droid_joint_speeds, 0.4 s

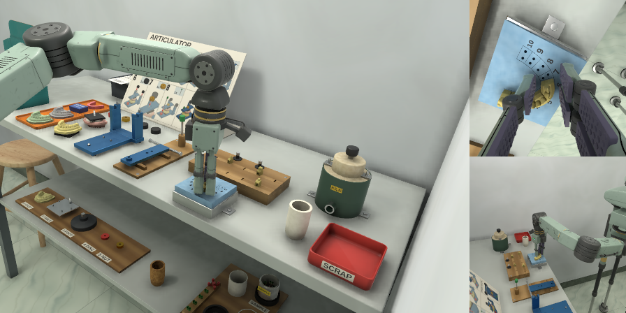R joints -8 107 85 104 73 90 -15, 565 -352 63, 1 -2 -100, -99 -15 -1, 27. Torso joints 614. Base. Camera -88 -561 461, 88 20 -43, 27 -96 10

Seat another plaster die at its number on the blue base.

[0.06, -0.01, -0.05, -0.39, 0.00, 0.18, 0.72, 0.78, 0.000, 0.000, 0.000, 0.000]
